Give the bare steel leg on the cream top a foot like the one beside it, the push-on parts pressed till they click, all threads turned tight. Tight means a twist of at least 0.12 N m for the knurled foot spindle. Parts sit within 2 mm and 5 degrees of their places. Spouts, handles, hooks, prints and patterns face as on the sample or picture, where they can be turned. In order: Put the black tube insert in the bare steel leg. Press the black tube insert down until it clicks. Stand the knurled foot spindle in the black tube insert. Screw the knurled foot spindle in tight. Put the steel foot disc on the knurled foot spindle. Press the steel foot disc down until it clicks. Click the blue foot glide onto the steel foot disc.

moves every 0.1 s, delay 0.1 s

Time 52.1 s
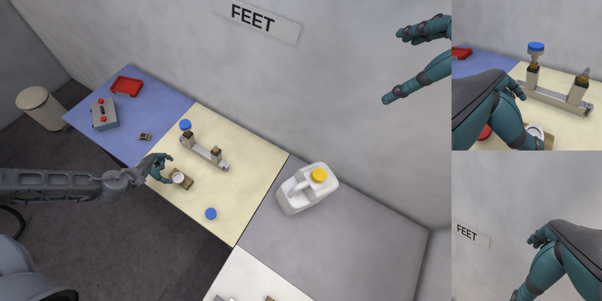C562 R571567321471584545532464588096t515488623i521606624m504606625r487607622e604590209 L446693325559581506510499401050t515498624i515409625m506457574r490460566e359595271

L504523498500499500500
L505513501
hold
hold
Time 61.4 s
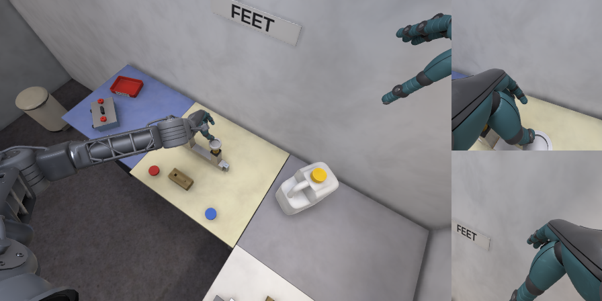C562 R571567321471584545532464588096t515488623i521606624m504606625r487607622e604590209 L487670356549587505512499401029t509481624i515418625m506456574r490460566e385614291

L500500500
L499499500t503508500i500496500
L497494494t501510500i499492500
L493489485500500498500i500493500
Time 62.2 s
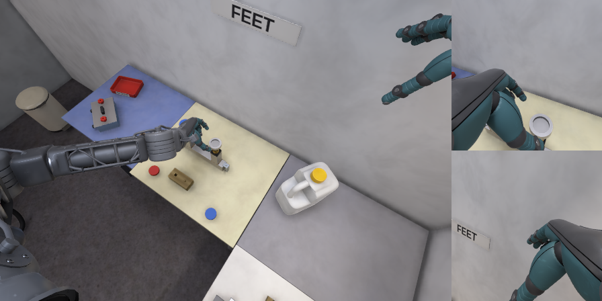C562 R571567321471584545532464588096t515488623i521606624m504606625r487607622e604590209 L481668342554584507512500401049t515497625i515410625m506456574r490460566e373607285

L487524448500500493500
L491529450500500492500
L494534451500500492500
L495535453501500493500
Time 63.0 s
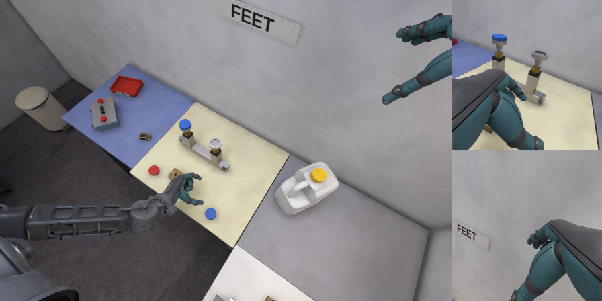C562 R571567321471584545532464588096t515488623i521606624m504606625r487607622e603590209 L475693302570571508512500401049t515497625i515410625m506456574r490460566e366617258

L501537466501500495500
L505535476
L509530489500500499500
L510525497
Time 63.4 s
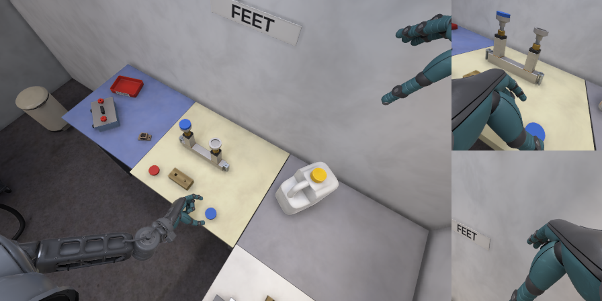C562 R571567321471585545532464588096t515488623i521606624m504606625r487607622e603590209 L477707291573567509512500401049t515497625i515410625m506456574r490460566e372626245

L507514501
hold
hold
hold
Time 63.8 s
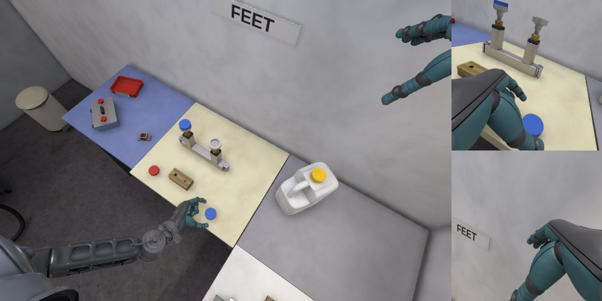C562 R571567321471584545532464588096t515488623i521606624m504606625r487607622e604590209 L478711291574567509512499401049t515497625i515410625m506456574r490460566e374629244

L504507502t500496500i500505500
L507514504
L509517503i500505500e513512501
L507515502500501500500t500496500i500505500
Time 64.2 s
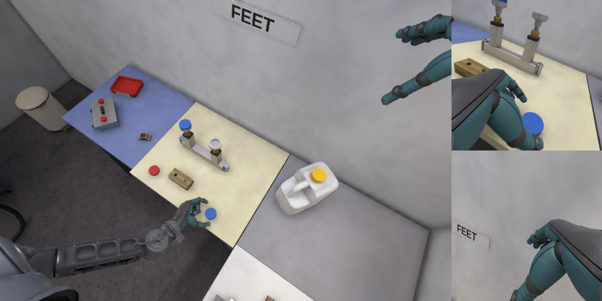C562 R571567321471585545532464588096t515488623i521606624m504606625r487607622e603590209 L481715292574567509512499401043t515494625i515415625m506456574r490460566e378632243

L505512502i500505500
L504509501t500497500i500505500
L503506499t500497500i500505500
Lt500497500i500505500
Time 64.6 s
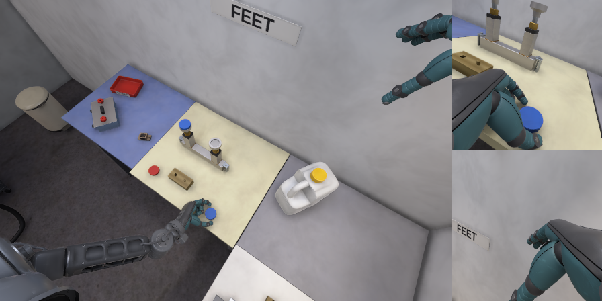C562 R571567321471584545532464588096t515488623i521606624m504606625r487607622e603590209 L483719293574567508511500401037t515490625i515421625m506456574r490460566e381635243

Lt500497500i499505500
Lt500496500i499505500
Lt500496500i500505500
Lt500496500i500505500
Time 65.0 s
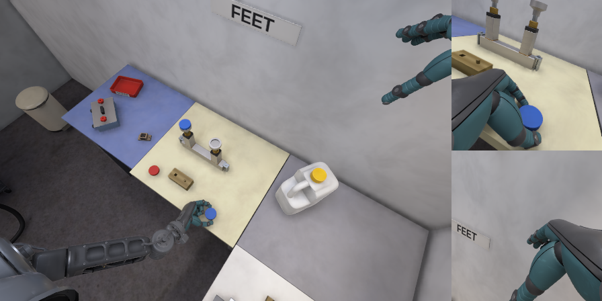C562 R571567321471584545532464588096t515488623i521606624m504606625r487607622e603590209 L483719293574567508511500401030t515486625i515427625m506456574r490460566e381635243

Lt500495500i500505500
Lt500499500i500502500
Lt501494499i501506499m500500499r500500499
Lt501489498i502511497m500500497r500500497
L500498500t501486498i502513497
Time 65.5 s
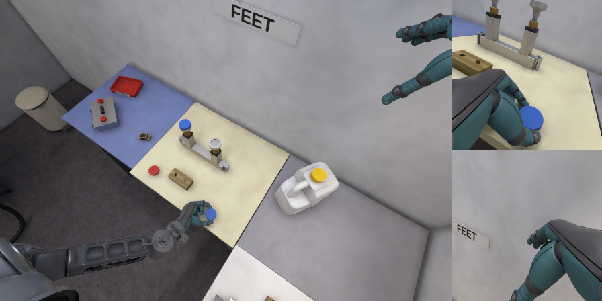C562 R571567321471584545532464588096t515488623i521606624m504606625r487607622e603590209 L483719293574567508511500401027t515484624i515429625m506456573r490460565e381635243

L500490500m500500497r500500497
L500480501t501486498i501513497m500500497r500500497
L500471505m500500497
L500464512m500500497r500500497e485486515
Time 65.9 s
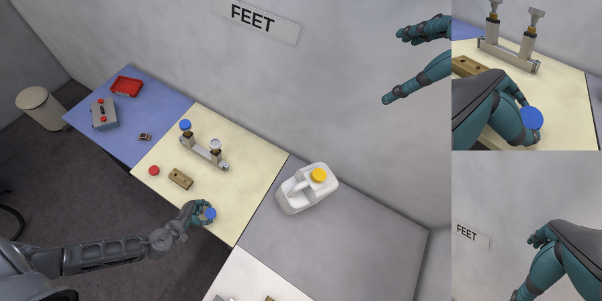C562 R571567321471584545532464588096t515488623i521606624m504606625r487607622e603590209 L483712293574567508511499401026t515484624i515430625m506456569r490460561e377632244

L502460523e486484524
L503459531m500500497r500499497e488483531
L504458536e490482534
L503458537m500500497r500499498e491480535
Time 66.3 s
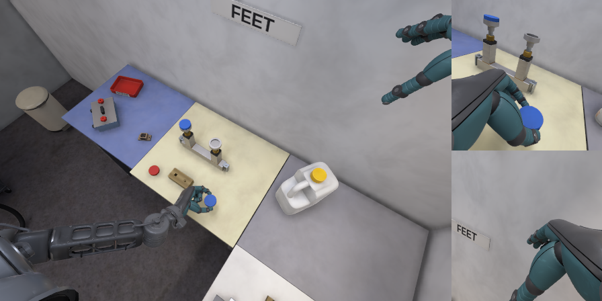C562 R571567321471584545532464588096t515488623i521606624m504606625r487607622e603590209 L484696304574567508511499401026t515484624i515430625m507456566r490459557e372625256

L503457537e493479536
L504458537e495477535
L504459537m500499498r500499499e497477533
L503461536e498476531
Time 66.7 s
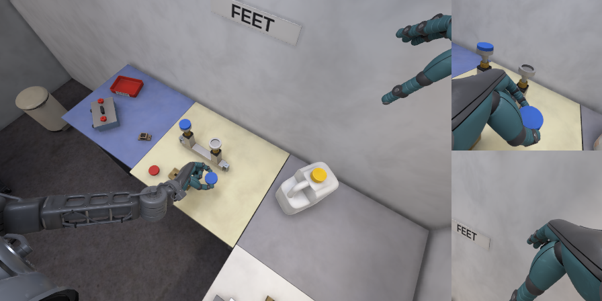C562 R571567321471584545532464588096t515488623i521606624m504606625r487607622e603590209 L485681318574567508512500401026t515484624i515430625m507456564r490458556e370618267

L503466535500501500500
L503472536
L503480536
L503488535
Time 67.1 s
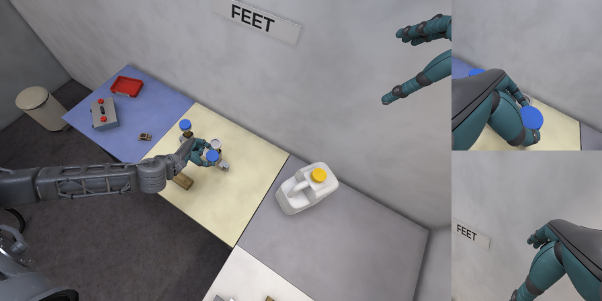C562 R571567321471584545532464588096t515488623i521606624m504606625r487607622e603590209 L486667334574567508511500401027t515484624i515430625m507455562r490457556e371609280

L503495532
L503501529
L502508521
L501513514
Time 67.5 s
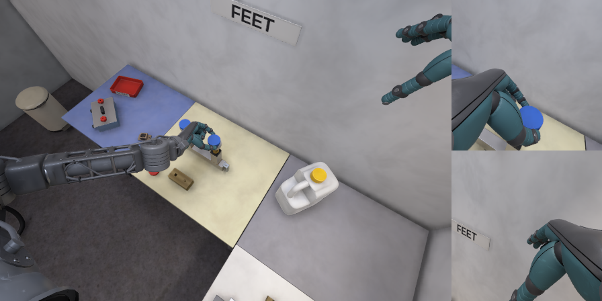C562 R571567321471584545532464588096t515488623i521606624m504606625r487607622e603590209 L488667346574567507511499401027t515484624i515430625m507455562r490457556e374610284

L500514507501500500500e506508500
L500512502
L500507500
hold
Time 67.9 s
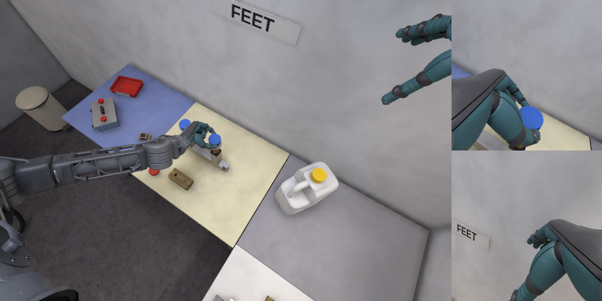C562 R571567321471584545532464588096t515488623i521606624m504606625r487607622e603590209 L488671348574567508510500401027t515484624i515430625m507455562r490457556e376613283

hold
L500500500
L500501500
L500503500499499500500
L500504500498499499500
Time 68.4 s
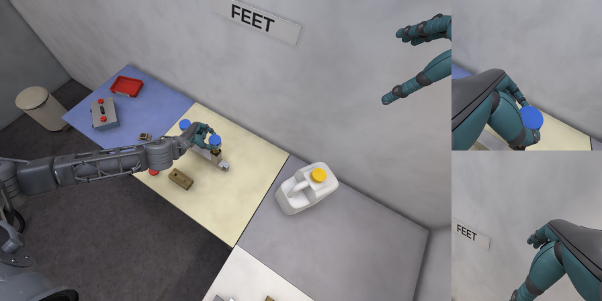C562 R571567321471584545532464588096t515488623i521606624m504606625r487607622e603590209 L488672348574567508511500401027t515484624i515430625m507455562r490457556e376613283

L500505500
L500506500
L500507500
L500506500
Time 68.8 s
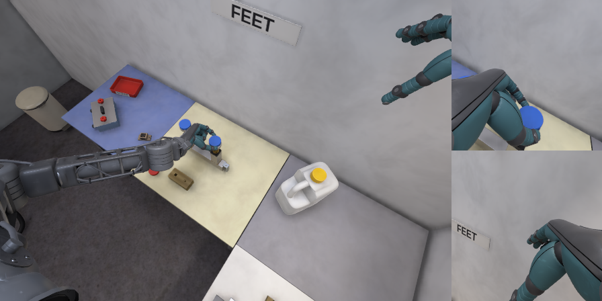C562 R571567321471584545532464588096t515488623i521606624m504606625r487607622e603590209 L488674348575566508511498401027t515484624i515430625m507455562r490457556e377614283

L500506500
L500506500
L499507500
L500499500
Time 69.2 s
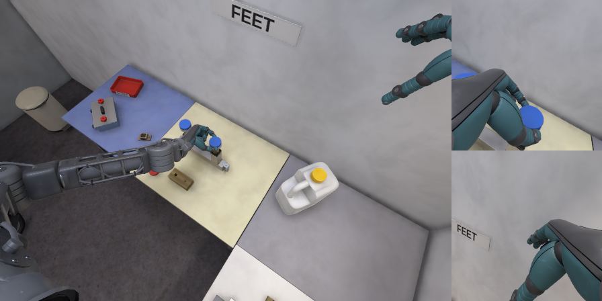C562 R571567321471584545532464588096t515488623i521606624m504606625r487607622e604590209 L488676348575566508511499401027t516484624i515430625m507455562r490457556e377616282

Lt498486498r500499500
hold
L500500500
hold
Lt501485498
Lt501492499i501507499
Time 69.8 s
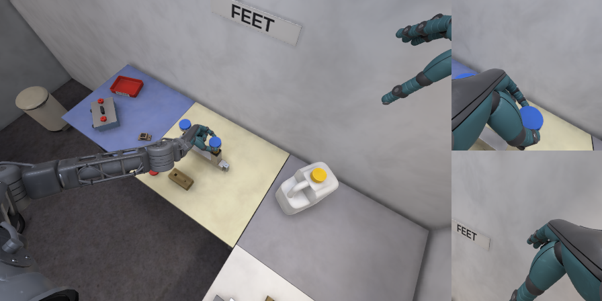C562 R571567321471584545532464588096t515488623i521606624m504606625r487607622e604590209 L488675348574566508511498401027t515484624i515430625m507455562r490457556e377615282

L500501500t500499500i500501500
Lt500502500i500498500
Lt500504500i500496500
L500496499t500508500i500488500m500501502r500501502
L499487499t500516500i500480500m500501507r500502506
L497479495t500510500i500484500m500501509r500503507
L492477486m500501507r500502507
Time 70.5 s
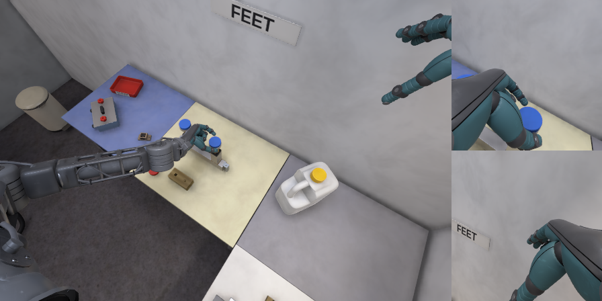C562 R571567321471584545532464588096t515488623i521606624m504606625r487607622e603590209 L488672348575566508512499401047t514497625i515413626m507456567r490458560e375613283

L487480475t500499500m500500505
L482484468r500500503e478470495
L482487466m500500502
L484488469
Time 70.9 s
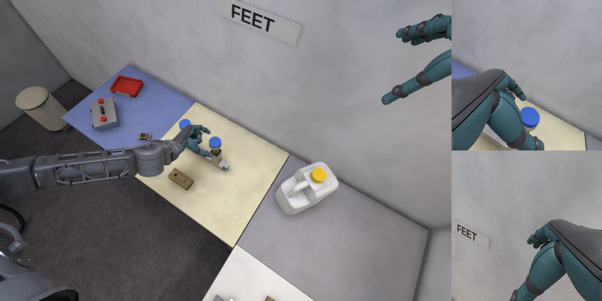C562 R571567321471584545532464588096t515488623i521606624m504606625r487607622e603590209 L482664337574566508512499401050t514498625i515409625m507456573r490460565e367601281

L486490473
L489493478
L492495485
L497497493
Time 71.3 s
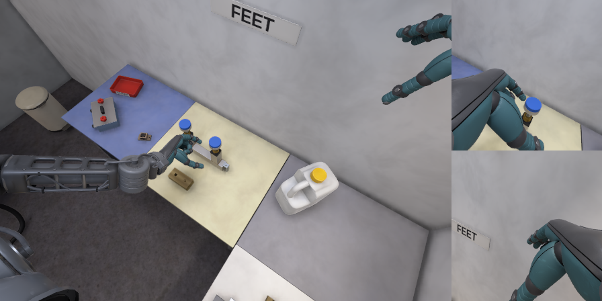C562 R571567321471584545532464588096t515488623i521606624m504606625r487607622e604590209 L476660327574566508511499401050t514498625i515409625m507457574r490460566e363591281

L499499498
hold
hold
hold
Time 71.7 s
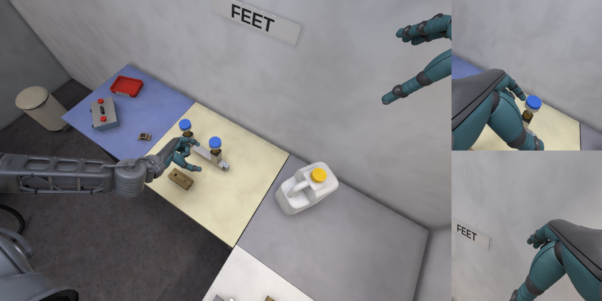C562 R571567321471584545532464588096t515488623i521606624m504606625r487607622e603590209 L476660326575566508511499401050t514498625i515409625m507457574r490460566e363590281

hold
hold
hold
hold
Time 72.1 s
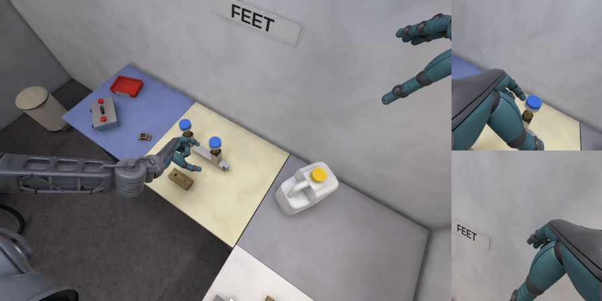C562 R571567321471584545532464588096t515488623i521606624m504606625r487607622e603590209 L476660326574566508511499401050t514498625i515409625m507457574r490460566e363590281

hold
hold
hold
hold
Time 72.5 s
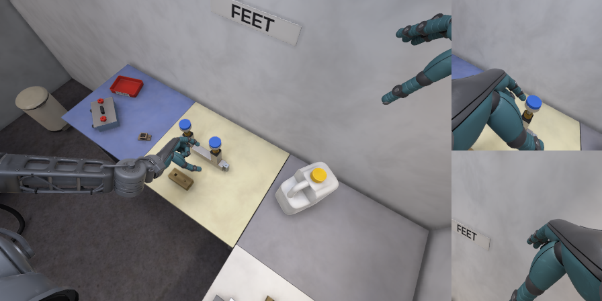C562 R571567321471584545532464588096t515488623i521606624m504606625r487607622e603590209 L476660326574566508511499401050t514498625i515409625m507457574r490460566e363590281

done
